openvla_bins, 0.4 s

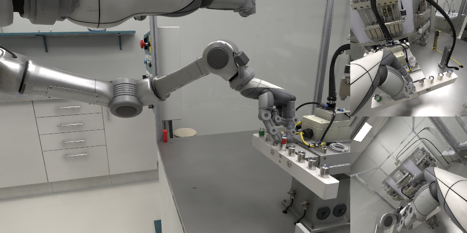R 13 -138 275, 28 -16 95, 95 -7 -29, 104, tips 9 -10 133, 25 112 135, 7 113 135, -11 113 131. L 241 46 541, 12 98 -17, -98 9 -18, 1, tips 16 -37 133, 17 -61 135, 7 -48 68, -11 -46 60. Camera 439, -3 -96 -27

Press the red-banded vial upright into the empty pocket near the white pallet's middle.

128 128 128 128 128 128 255 128 128 128 128 128 128 128 128 128 128 128 128 128 137 130 128 128 128 1 128 128 128 128 128 128 128 128 128 128 128 128
